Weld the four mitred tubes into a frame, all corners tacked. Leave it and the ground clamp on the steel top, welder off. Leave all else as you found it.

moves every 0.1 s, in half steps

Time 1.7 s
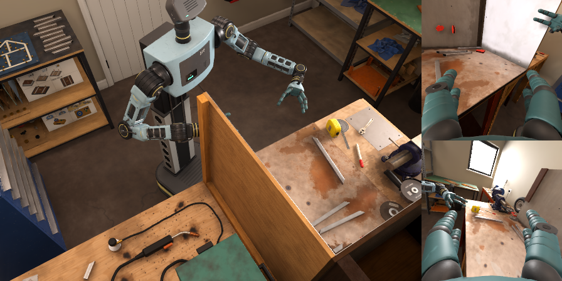C555 R517785469598508517519469407112t519434631i519566631m481566631r481434631e402815491 L599828533472514405405483525112t519566631i519434631m481434631r481566631e545807617

R497500500 L497498500
B496501500
B487504500
B474508499
B462513499
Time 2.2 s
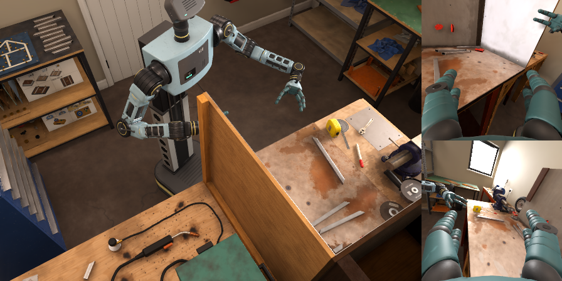C555 R514786473598508517519469407112t519434631i519566631m481566631r481434631e399815496 L595828538472514405405482525112t519566631i519434631m481434631r481566631e542807622

B452516498
B444519498
B439520498
B438520499
B440519499
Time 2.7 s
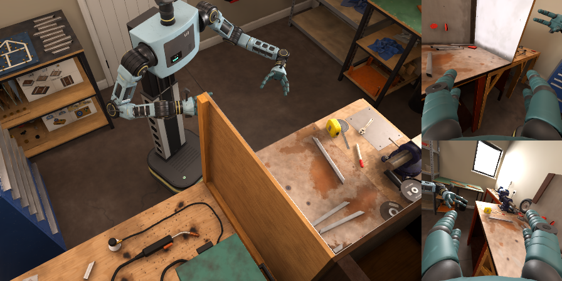C555 R496785502598508516518469407112t519434631i519566631m481566631r481434631e383815522 L578827566471514405405483526112t519566631i519434631m481434631r481566631e527807647

B444518498
B452516498
B462513499
B474509500
B487504500
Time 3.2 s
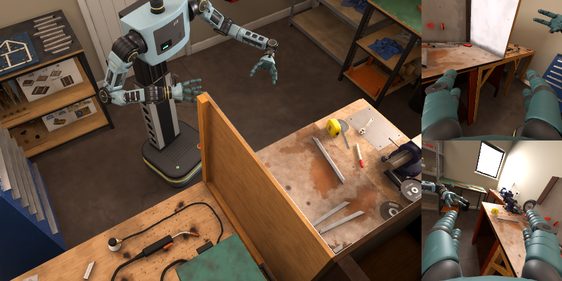C555 R485785522598508516517468407112t519434631i519566631m481566631r481434631e371815543 L567827585471513405405483526112t519566631i519434631m481434631r481566631e515807667

hold
hold
hold
R497498503
hold
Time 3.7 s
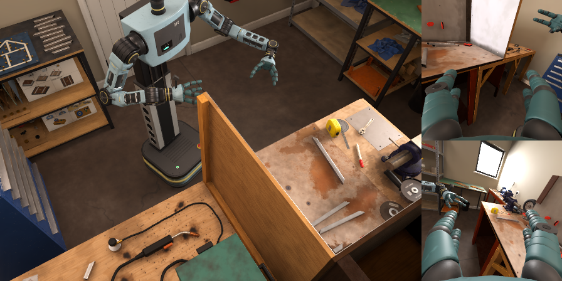C555 R485785520598508516518469407112t519434631i519566631m481566631r481434631e370815544 L567828583471514405405483526112t519566631i519434631m481434631r481566631e515807668

hold
hold
hold
hold
hold
